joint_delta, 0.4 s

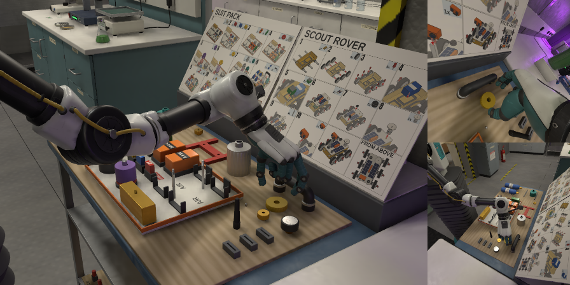R joints 33 22 56 -18 -82 79, 503 -535 48, 0 1 -100, 2 -100 -1, 58, tips 15 10 125, 24 83 126, 6 83 125, -10 40 66, -21 39 59. Torso joints 445. Base. Camera -321 -795 535, 81 41 -42, 45 -89 0

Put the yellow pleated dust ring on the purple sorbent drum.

R505493463488524518501t500500500i500500500m500500500r500500500l500500500 B500500500
